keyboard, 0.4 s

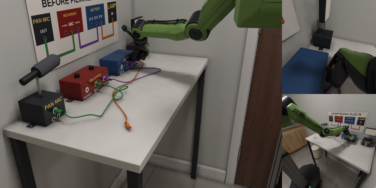R -39 393 1281, -39 92 10, 52 13 85, 0, tips 15 36 106, 18 57 108, 7 45 63, -10 43 56. Base. Camera 419, -1 41 91, 100 2 0

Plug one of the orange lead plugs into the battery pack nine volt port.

> a2 f2 k1
